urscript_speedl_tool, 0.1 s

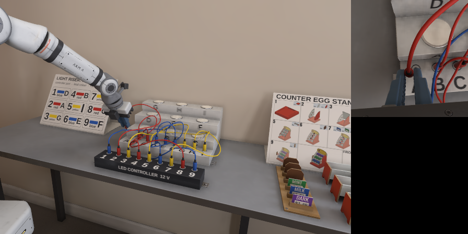R -207 316 923, 18 84 50, 95 -1 -32, 11. Base. Camera 427, 1 29 96, 100 -3 0

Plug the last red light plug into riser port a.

speedl(in_tool([-0.005, 0.026, 0.060, 0.00, 0.00, 0.00]), a=5)
rq_move(255)
set_base([0.000, 0.000, 0.00])
